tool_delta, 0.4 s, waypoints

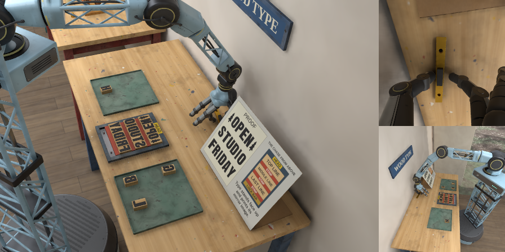R 207 1255 1321, -2 100 -1, -97 -3 -25, 31, tips 0 -27 176, 30 124 157, 0 27 178, -30 125 157. Base. Camera 2139, 4 71 71, 100 -5 0

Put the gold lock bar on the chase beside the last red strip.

R500499504491500500516t500488501i500501500m500504500r500500500 B500500500
